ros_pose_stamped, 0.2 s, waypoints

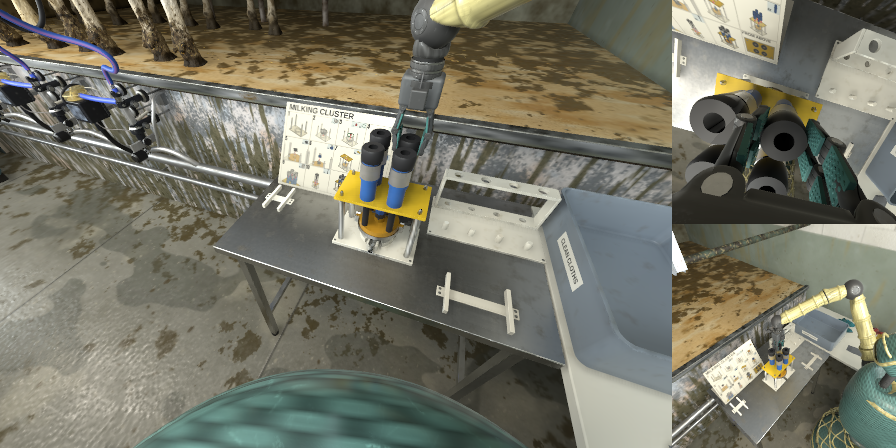R 716 -113 320, 0 0 -100, -26 -97 0, 48. Camera 131 7 622, 70 7 -71, 10 -100 0
pose: {position: {x: 0.7160, y: -0.1133, z: 0.3202}, orientation: {x: 0.991, y: -0.131, z: 0.002, w: 0.001}}
gripper: {position: 0.0479}

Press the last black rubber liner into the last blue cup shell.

pose: {position: {x: 0.7152, y: -0.1128, z: 0.3209}, orientation: {x: 0.991, y: -0.131, z: 0.001, w: 0.000}}
gripper: {position: 0.0257}
